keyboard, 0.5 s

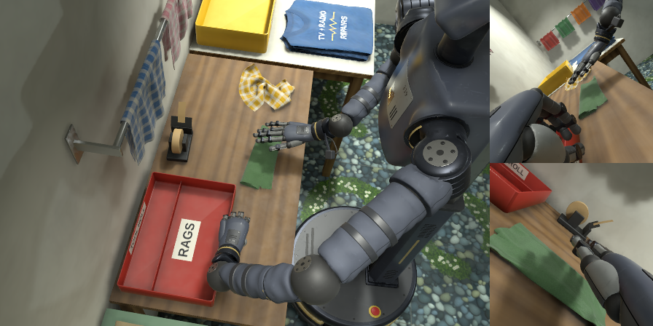R 166 1295 893, -34 94 5, -93 -35 11, 30, tips 56 104 74, 27 144 97, 4 153 102, -17 141 102, -40 123 85. L 34 1228 573, 10 87 49, -17 50 -85, 10, tips 15 -35 125, 21 -60 125, 4 -60 125, -13 -60 122, -28 -62 109. Base. Camera 2099, 3 84 54, 100 -3 0

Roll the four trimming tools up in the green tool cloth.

R> a12 f42 s31 i1 e7 j7 x1 ring 0 4 -4
